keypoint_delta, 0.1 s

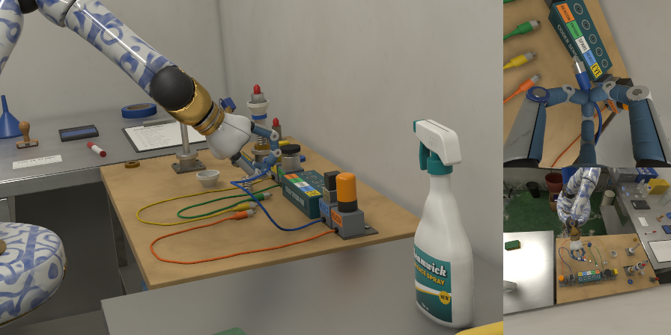R -7 429 1463, 61 73 30, 66 -27 -70, 0, tips 0 -7 130, 11 5 132, -3 3 130. Base. Camera 535, -3 28 96, 100 9 0

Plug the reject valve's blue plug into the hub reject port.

R500499505508495500521479500t500514489i476487479m516490482 B500500500
